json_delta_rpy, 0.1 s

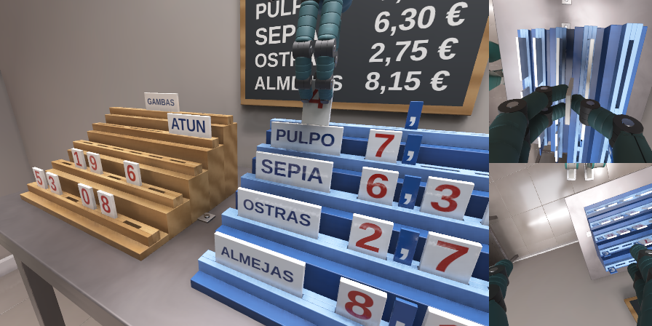R 422 -121 417, 0 0 -100, 0 100 0, 126, tips 0 -75 146, 12 74 147, -12 74 147. L 451 215 215, -5 -1 -100, 96 27 -5, 0, tips 0 7 144, 12 -9 146, -12 -9 146. Base. Head 45 19. Camera 174 66 222, 67 67 -32, 71 -71 0

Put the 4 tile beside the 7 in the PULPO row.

{"left": {"position": {"x": 10.0, "y": -21.3, "z": 2.0}, "rotation": {"roll": -0.1, "pitch": 0.2, "yaw": 0.0}}}
